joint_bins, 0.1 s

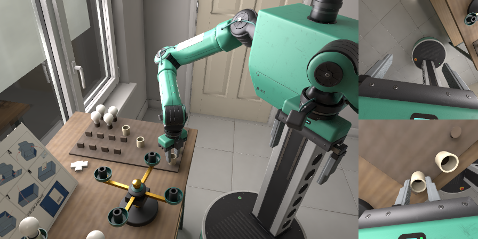R joints 37 51 -70 120 -129 85 146, 409 -221 43, -1 0 -100, -99 -15 0, 32. L joints 101 60 -76 129 -70 105 -108, 411 253 443, 0 0 -100, 0 -100 0, 110. Torso joints 766. Base. Camera 850 454 840, -45 -66 -60, -84 54 4

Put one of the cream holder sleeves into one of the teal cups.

128 128 128 128 128 128 128 65 128 128 128 128 128 128 128 255 128 128 128 128
